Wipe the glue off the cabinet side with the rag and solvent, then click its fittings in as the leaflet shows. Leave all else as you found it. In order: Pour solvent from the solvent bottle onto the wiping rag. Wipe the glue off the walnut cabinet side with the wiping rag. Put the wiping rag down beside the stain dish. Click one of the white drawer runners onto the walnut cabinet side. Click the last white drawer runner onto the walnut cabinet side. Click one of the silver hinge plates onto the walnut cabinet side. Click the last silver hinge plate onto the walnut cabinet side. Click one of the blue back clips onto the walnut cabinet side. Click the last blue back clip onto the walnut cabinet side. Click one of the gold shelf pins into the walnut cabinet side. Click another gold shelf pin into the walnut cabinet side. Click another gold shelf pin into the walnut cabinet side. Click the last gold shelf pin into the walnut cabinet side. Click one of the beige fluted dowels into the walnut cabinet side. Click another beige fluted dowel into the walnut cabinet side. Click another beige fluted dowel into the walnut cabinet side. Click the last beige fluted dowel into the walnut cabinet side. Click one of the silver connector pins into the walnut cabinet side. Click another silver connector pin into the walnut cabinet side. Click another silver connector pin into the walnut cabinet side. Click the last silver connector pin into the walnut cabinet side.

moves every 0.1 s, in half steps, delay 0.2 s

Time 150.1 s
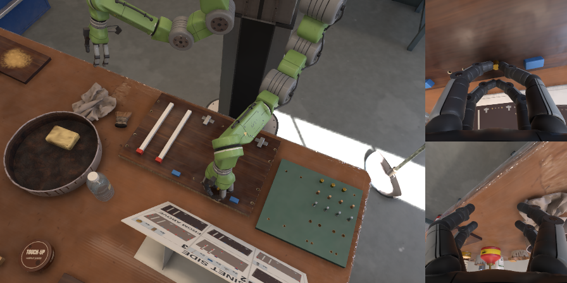C560 R389743481470594484550501413072t518456646i518544646m482544646r482456646e478715485 L511757343490599486576498435005t518510646i518488646m482496645r482505646e561706414

Le498508498
hold
hold
L502500502500500500500t500483492i500526487m500523487r500477487
Lt500494497i500509496m500508496r500492496
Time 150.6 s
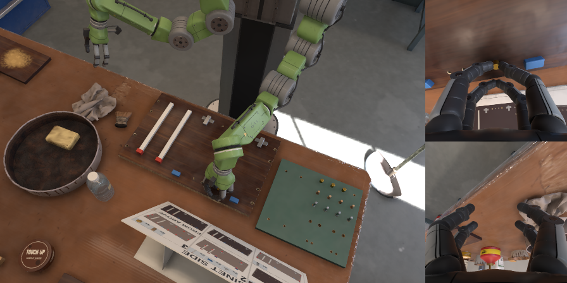C560 R389743481470594484550501413072t518456646i518544646m482544646r482456646e478715485 L511758343490599486576498435005t519510646i518488646m482496645r482505646e561707414

L502498500t500501500i500499500m500499500r500501500
Lt500501500i500499500m500499500r500501500
Lt500501500i500499500m500499500r500501500
Lt500502500i500499500m500498500r500502500
Lt500505500i500495500m500493500r500507500
L502494502t500507500i500492500m500490500r500509500
L504478502t500504500i500494500m500491501
L506460503t500502500i500499500m500494501r500505501
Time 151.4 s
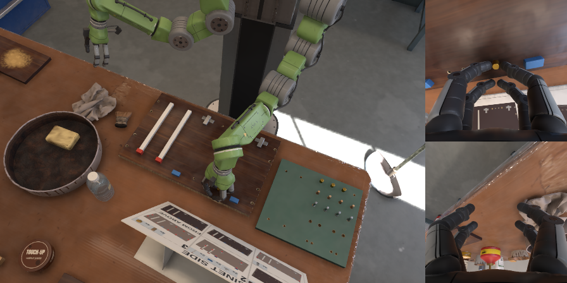C560 R389743481470594484550501413072t518456646i518544646m482544646r482456646e478715485 L511758342491599486576498435013t519514647i518485647m482492646r482510646e560706414

L516454502500496500500r500503500
L528458503500492500500m500498500r500502500
L554470504500484500500
L580484502500474500500
Re500498500 L600494502502466500500e544518521
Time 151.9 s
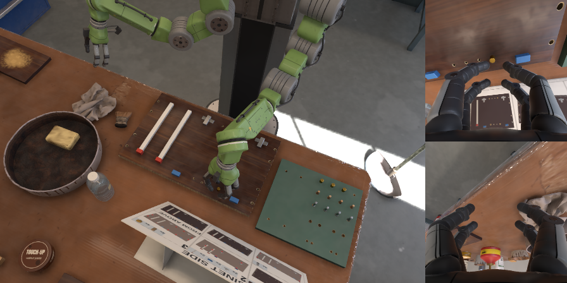C560 R389743481470594484550501413072t518456646i518544646m482544646r482456646e478715485 L513749343491598485578498437021t519518647i518481647m482482647r482518646e562704415

L612496503502462500500
L618498504500460500500
L618498502500460500500
L618500502500460498500
L618500502500462498500
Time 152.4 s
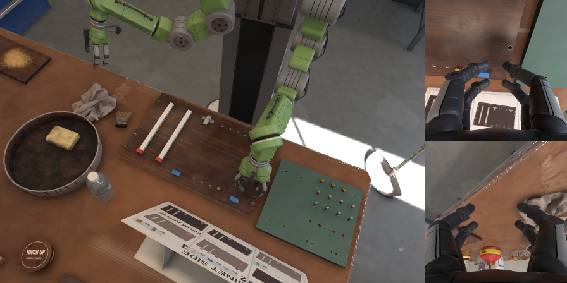C560 R389743481470594484550501413072t518456646i518544646m482544646r482456646e479714485 L541747343495598483594499466021t519518647i518481647m482482647r482518646e573707421

L618500504500462500500
L618498504500460500500
L618498504500460500500
L616498502500462498500
L616498502500462498500
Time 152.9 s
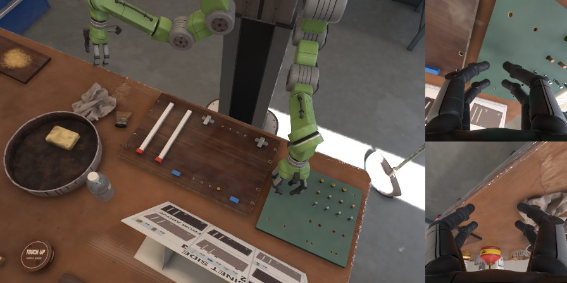C560 R389743481470594484550501413072t518456646i518544646m482544646r482456646e479714485 L572747343500598482600500500021t519518647i518481647m482482647r482518646e583709426

L616498502500460500500
L618498504500460500500
L616498504500462500500
L614498504500462498500
L604500503500464498500
